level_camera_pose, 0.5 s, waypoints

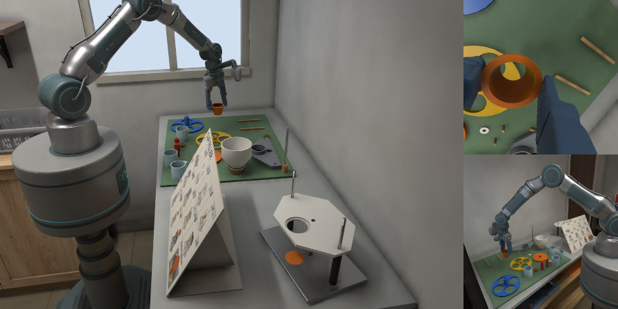R -46 579 1527, 20 98 8, 91 -22 36, 61. Base. Camera 733, -1 49 87, 100 1 0
R489645632520598508591478536061 B500500500

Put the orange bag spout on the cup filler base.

R494639593519598507591479536055
